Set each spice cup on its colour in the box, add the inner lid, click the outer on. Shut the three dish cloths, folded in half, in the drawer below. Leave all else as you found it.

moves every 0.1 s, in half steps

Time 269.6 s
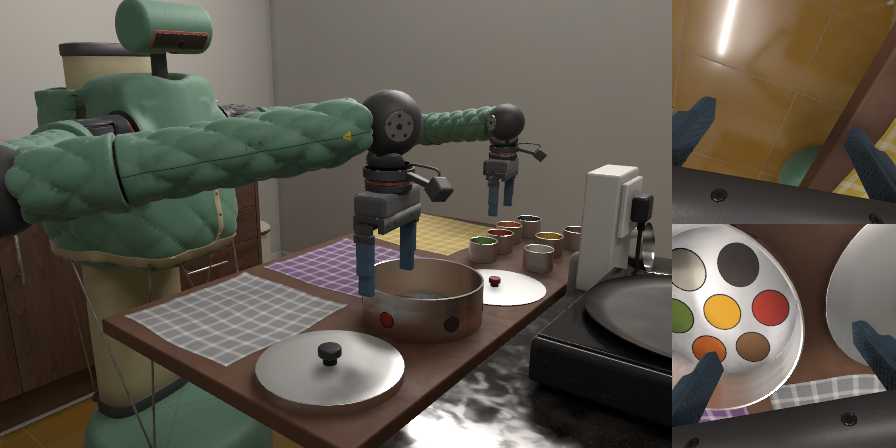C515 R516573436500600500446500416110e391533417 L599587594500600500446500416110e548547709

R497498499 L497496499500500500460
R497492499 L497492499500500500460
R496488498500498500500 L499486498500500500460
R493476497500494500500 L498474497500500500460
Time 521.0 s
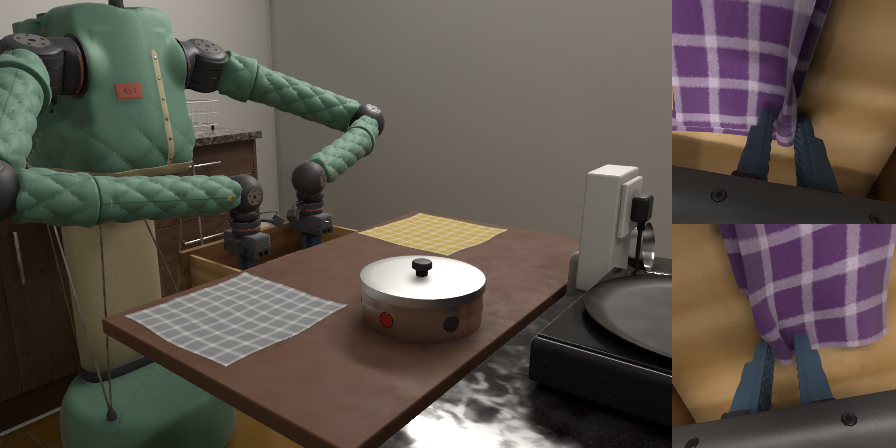C515 R446621555501600500576500435019e352544474 L480621598501600499424501565019e520541715

hold
R497502500501500501497 L497502500501500501497
hold
R497502500500500500497 L499500501500500500497
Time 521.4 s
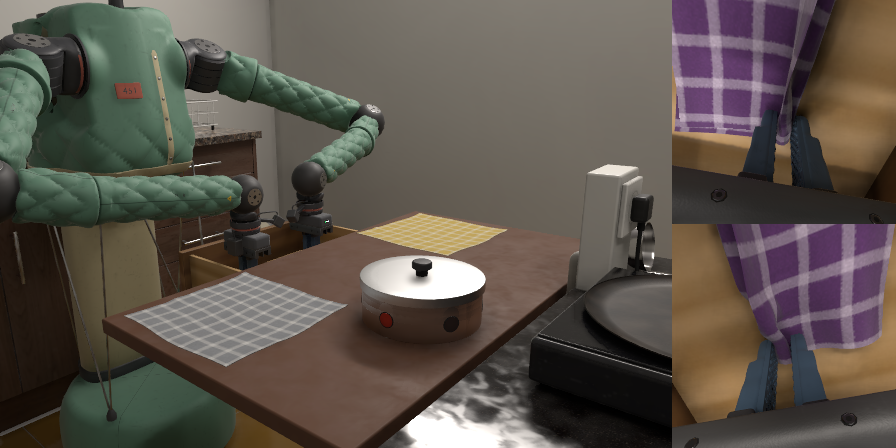C515 R446621555500600501576500434013e352544474 L480621598501600500424501565013e520541715

L499500501500500500500
R497502500499500501497 L499502501500500500497
hold
hold
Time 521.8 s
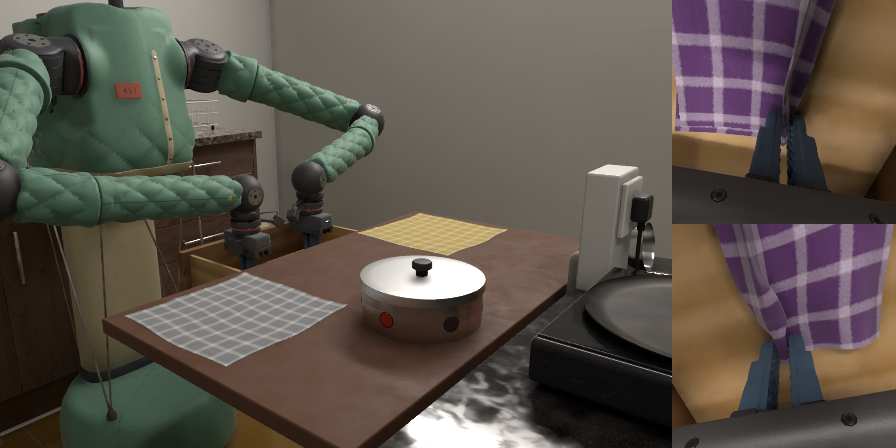C515 R446621555500600500576500434010e352544474 L480621598501600500424501565007e520541715

hold
L497500500
R496500501
hold
R497502500 L499502501500500500497
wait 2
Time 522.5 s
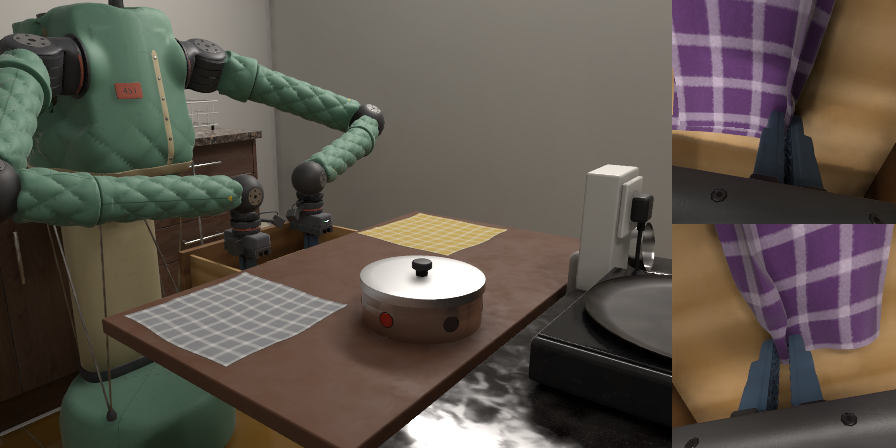C515 R446621555500600500576500434010e352544474 L480621598500600500424501566003e520541715

L500500500
hold
L499502501500500500508
hold
hold
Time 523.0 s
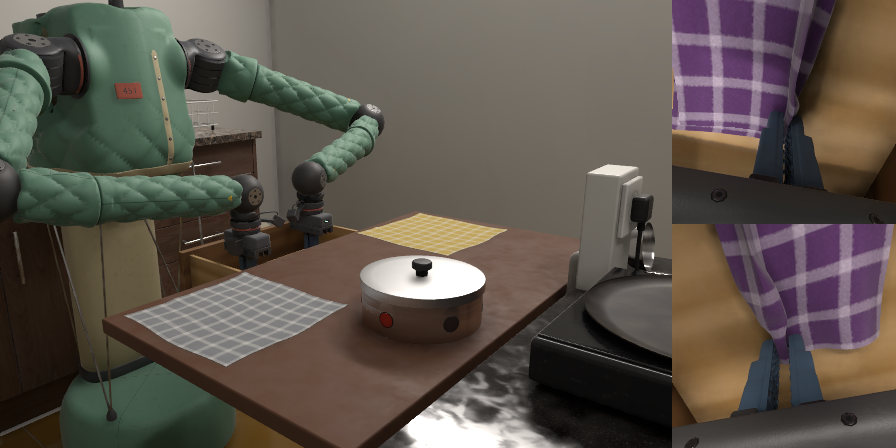C515 R446621555500600500576500434010e352544474 L480621598500600499424501566003e520541715

L497500500
R497500500
hold
R497502500 L499502501
hold
hold
R497502500500500500497 L497502500500500500505
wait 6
R497498500 L499498501
R497496500 L500496500
R500490500 L501490499
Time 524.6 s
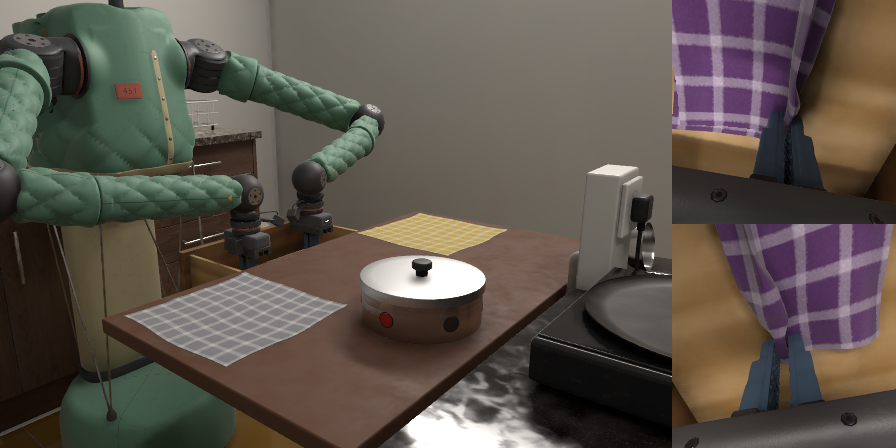C515 R446621555500600500576500434010e352544474 L480621598500600499424501566003e520541715

R501482499 L501480499
R503472497 L503472497
R504468496 L506468495
R507466493 L509466492
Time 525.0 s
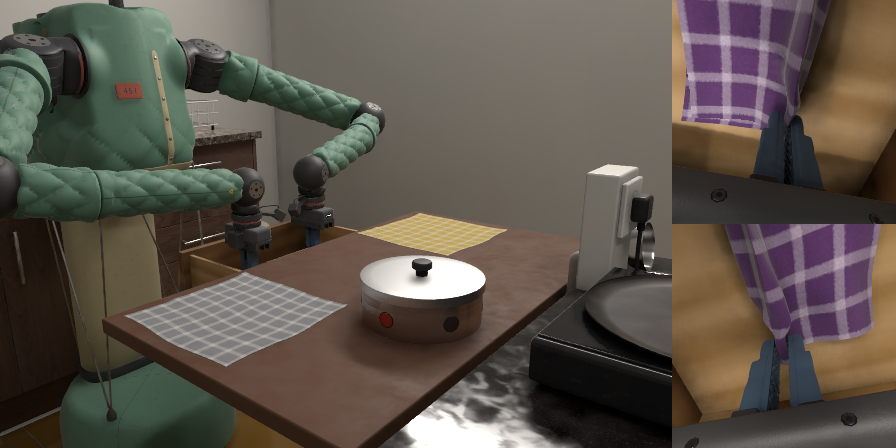C515 R447616555500600500576500434009e353542473 L481616598500600499424501566003e520539715

R510470490 L512468492
R512470489499500499500 L515470489500500497500
R512472489497500497500 L515472486
R512472489 L515472486497500497500
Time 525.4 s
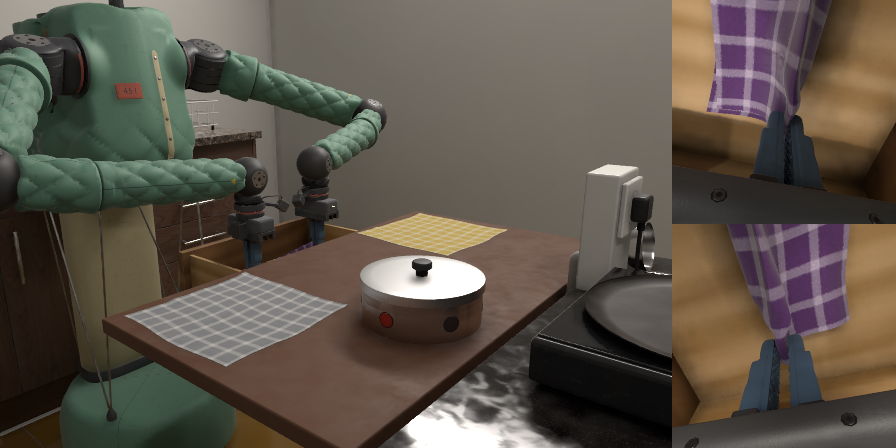C515 R449610553501600499576499434009e354539472 L484610595501600499425501566003e521536714

R513474488499500496500 L516472485497500497500
R515474486499500496500 L517472487497500497500
R515474486497500497500 L516474485497500497500
R516474485497500497500 L517474487497502497500
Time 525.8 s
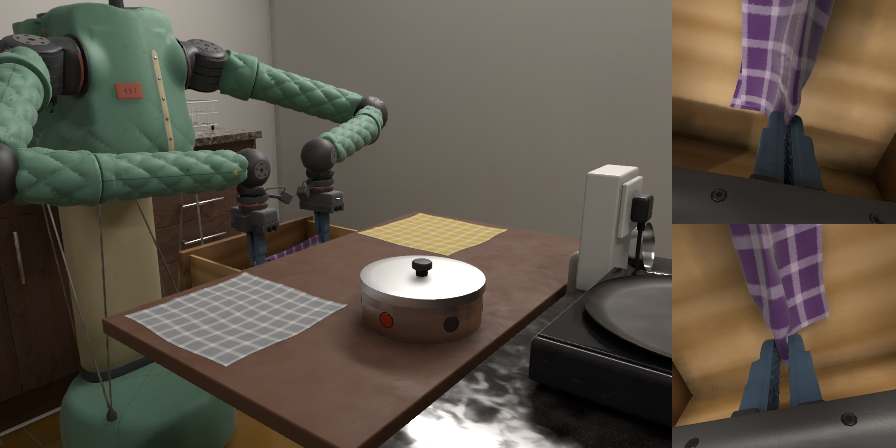C515 R453605550503600498576497435009e355536471 L488605592503600497425504565003e522534714

R517474487496500496500 L518474484499502496500
R515474486 L518474484499500496500
R512474489497502497500 L516474485497500497500
R510472488497502497500e509482497 L516472488496500496500
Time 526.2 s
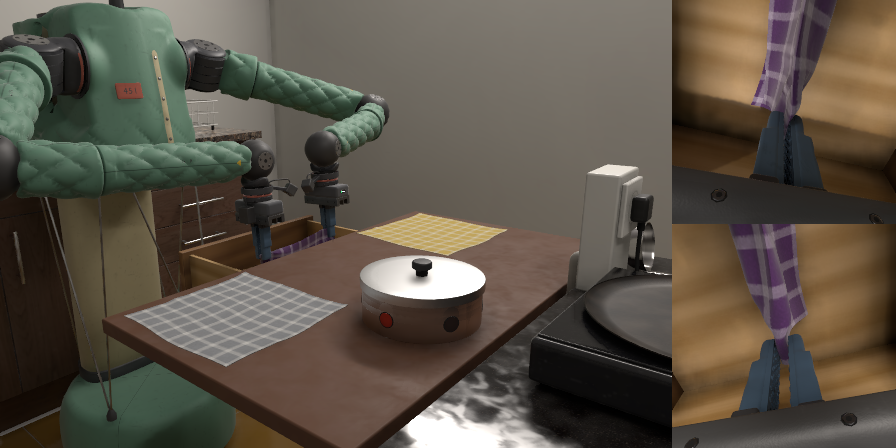C515 R456600547505600496575494434009e356534471 L492601589505600496425507566003e523532712

R512470489496500496500 L515468489496500496500
R510468490 L510468490
R509470492497500497500 L509468492497500497500
R507468493497500494500 L507468493496500496500
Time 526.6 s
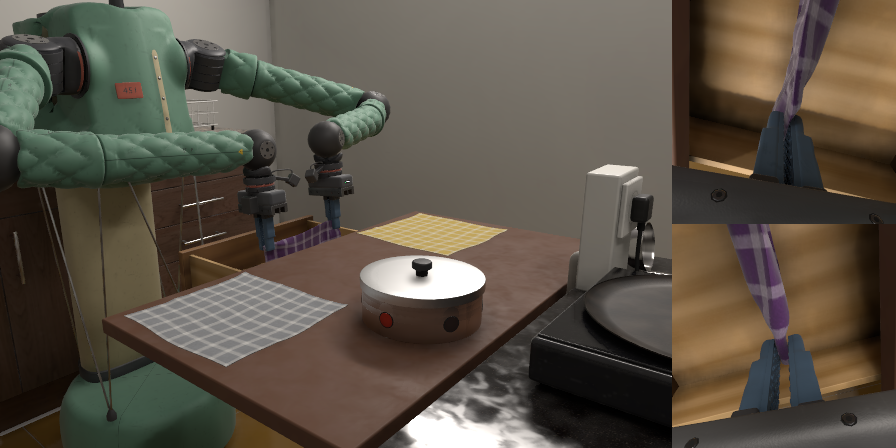C515 R459595545507600494575491434009e357530470 L495595587508600494425510566003e524530712

R506466495497498494500 L506466495496498496500e506484495
R503470497497498497500 L503470497
R503476497497500497500 L503474497500500497500
R501484499 L501484499500500497500
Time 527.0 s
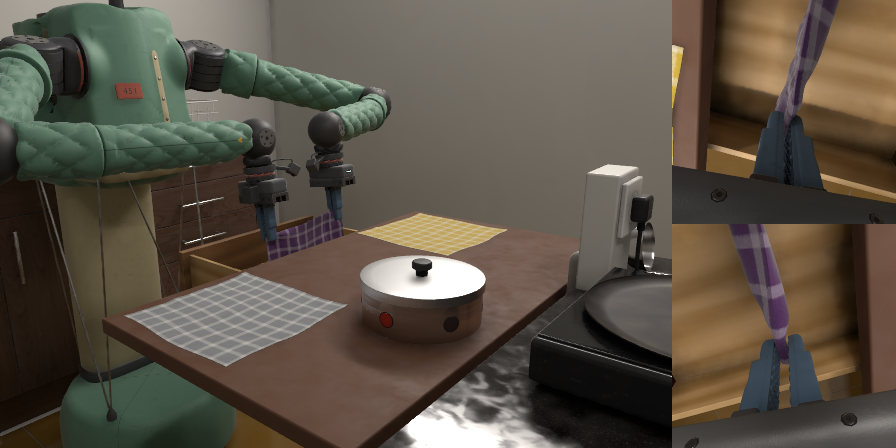C515 R460589544510599492575487435009e357527470 L497589586510599492425513565003e525527712

R499490499 L500488497
R497494500
hold
hold
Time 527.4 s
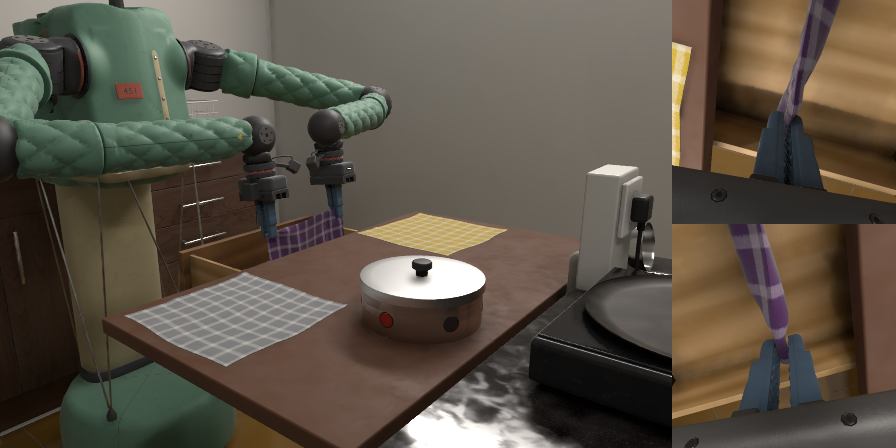C515 R461588544510599492575487435009e357526469 L497588586511599492425513565003e525526712

hold
hold
hold
hold
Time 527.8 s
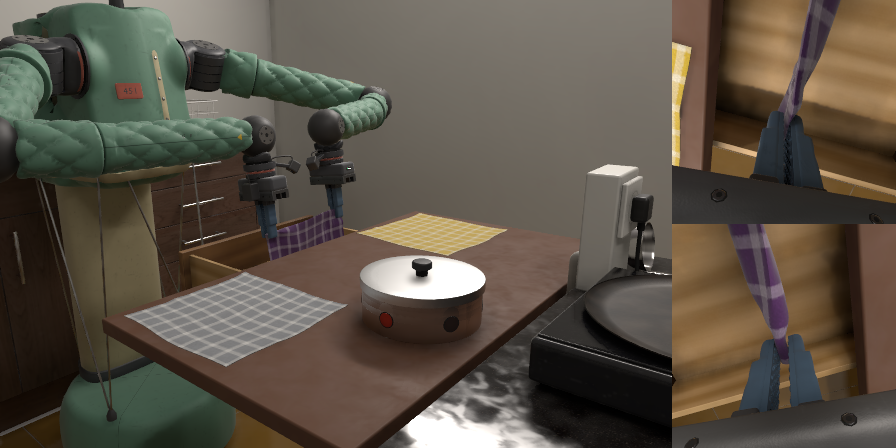C515 R461588544510599492575487435009e357526469 L497588586511599492425513565003e525526712

hold
hold
hold
hold
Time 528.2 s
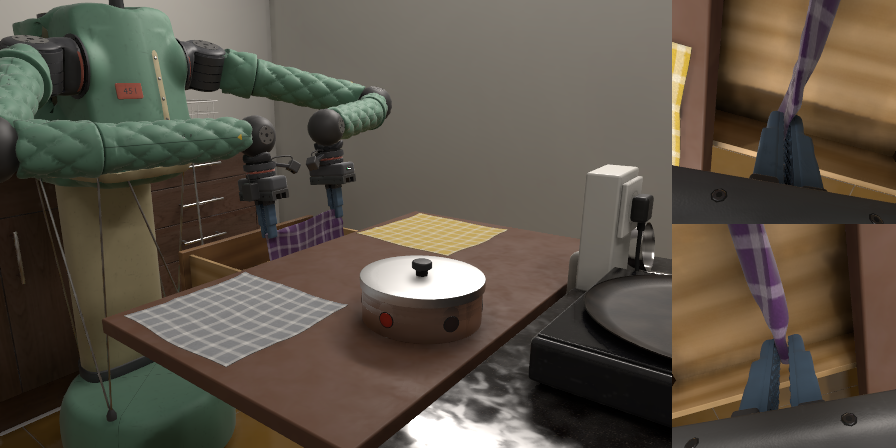C515 R461588544510599492575487435009e357526469 L497588586511599492425513565003e525526712

hold
hold
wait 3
R499498499 L499496499499500499500
R500498497499500499500
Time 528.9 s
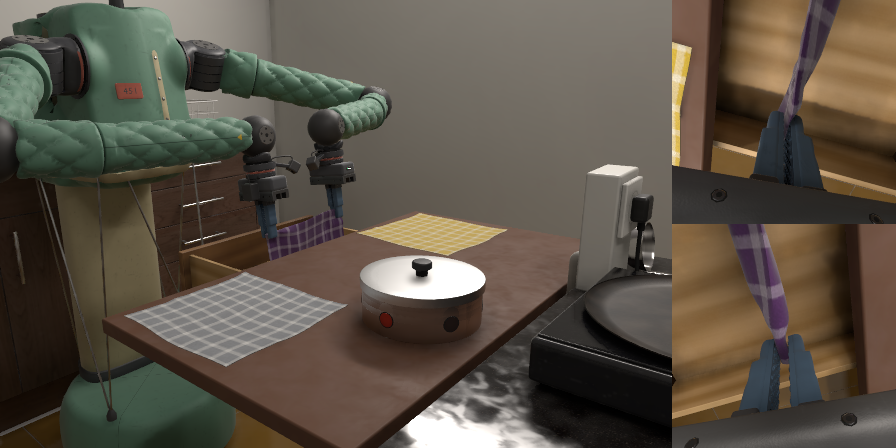C515 R461588544510599492575487435009e357526469 L497588586511599491425514565003e525526712

R503498497497500497500 L503498497497500497500
R506498495496500496500 L506500495496500496500
R509500492495500494500 L509500492495500494500
R512500489493500493500 L510498490493500493500
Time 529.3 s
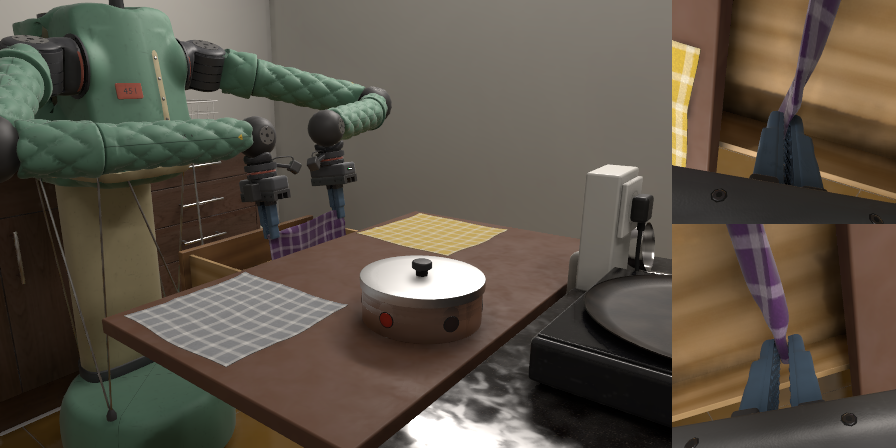C515 R462588543512599489574484435009e358526470 L498588585513599489426517565003e525527712

R512500489493500493500 L512498489493500493500
R510500488493500493500 L512500486493500493500
R512500486495500491500 L510500488493500493500
R513500488495500491500 L512500489495500491500
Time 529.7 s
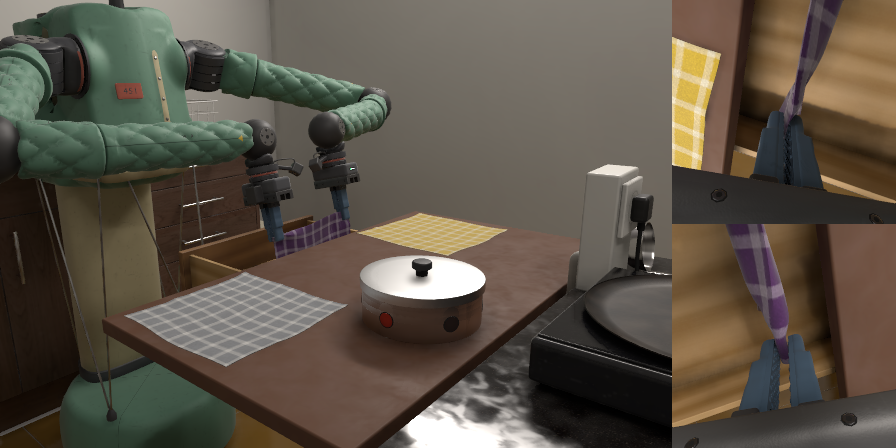C515 R465589540518597484573476436010e358526470 L502589582518597484427524564003e524527712

R512498489493500493500 L512500489495500491500
R512498489493500493500 L512500489493500493500
R513500488492500491500 L512500489492500491500
R512500489492500491500 L512498489492500491500
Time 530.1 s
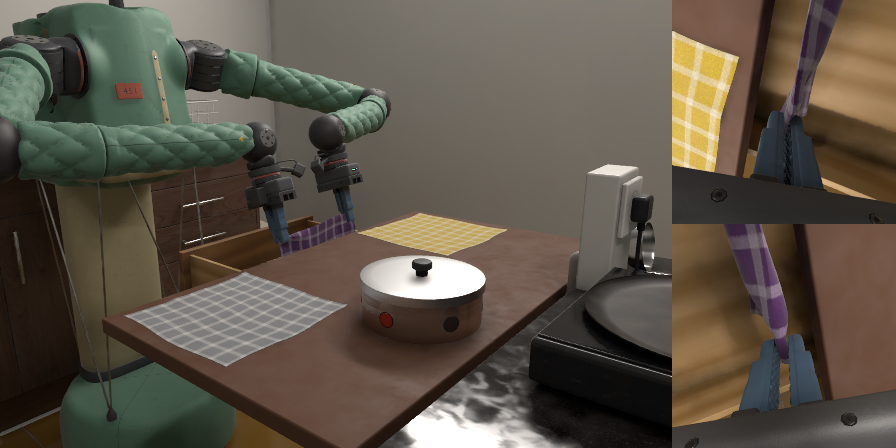C515 R468589538524595480572469438010e358527470 L505589580524595480428531562003e524528713

R510502490493500493500 L512500489493500493500
R509502489493500493500e503500500 L510502490493500493500
R506506492493500493500e504502502 L506506492493500493500
R503508497495500491500e501506501 L503508494493500493500
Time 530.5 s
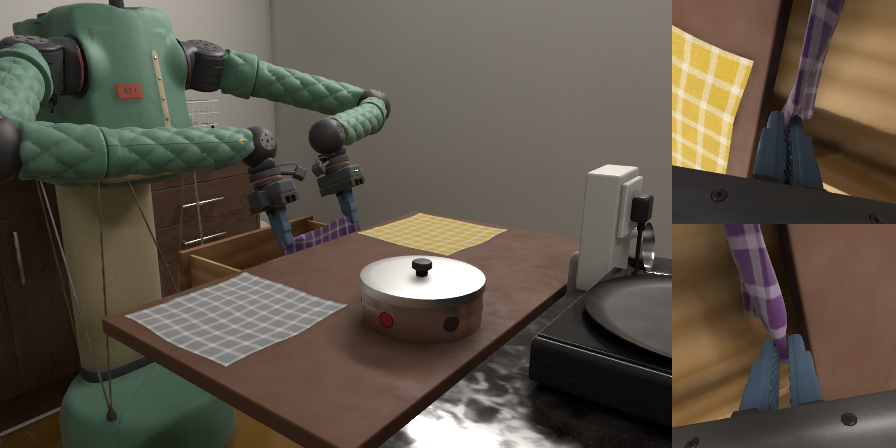C515 R471590536528593475570462439010e358526470 L507590578528593475430538561003e524529713

R499514501495500491500 L497514500493500493500
R493518504495500494500 L491518505493500493500
R488522508496500496500 L487520509
R485522511497500497500 L487520509499500496500
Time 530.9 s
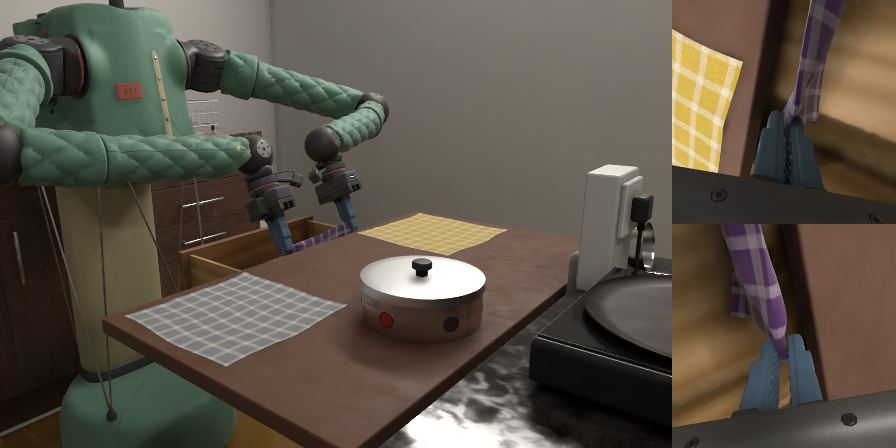C515 R470594537532590472568457441010e358529470 L506594579532590471432543559003e523532715

R484520509497500497500 L487520509499500496500
R484520509497500497500 L485520511497500497500
R484518512497500497500 L484518512497500497500
R483518513 L484518512497500497500
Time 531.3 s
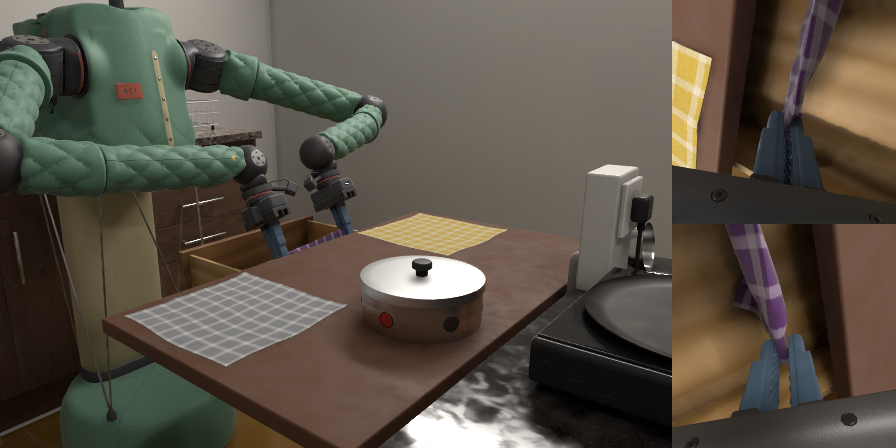C515 R468599539534589470567455442010e357532471 L504599581534589470433545558003e522534717

R483518513497500497500 L483518513
R484518512 L483518513497500497500e496508504
R483516513497500497500 L483516513
R483516513 L483514513497500497500
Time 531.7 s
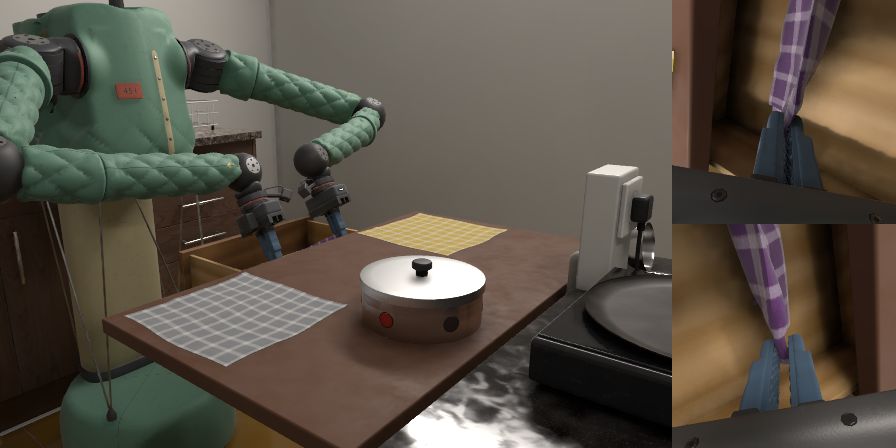C515 R464603542536588469566452442010e356535472 L500603584536588469433548557003e520536719

R483518513499500499500 L483516513
R484518512497500497500 L483516513497500497500
R485514511 L484514509
R487510509 L487510507
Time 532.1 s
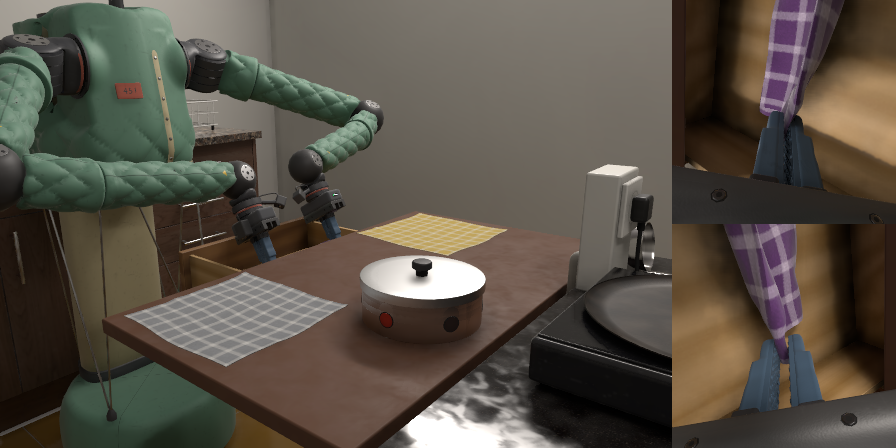C515 R461607544537587467566451443010e355539472 L497607586537587467434550557003e519538721

R490506507499500499500 L491506505499500499500
R493504504 L493502504
hold
hold
